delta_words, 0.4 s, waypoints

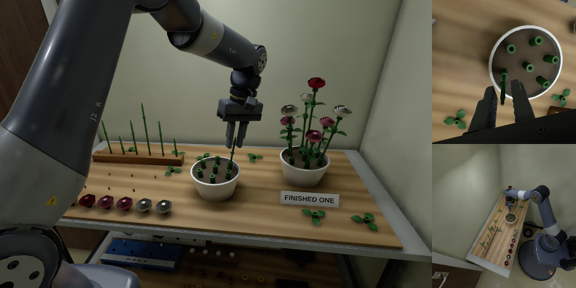R 38 317 583, -17 98 -7, -90 -18 -39, 22. Base. Camera 477, -2 48 88, 100 4 0

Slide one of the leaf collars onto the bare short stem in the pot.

R right 4 up 42 away 7 tipaway 1 B500500500
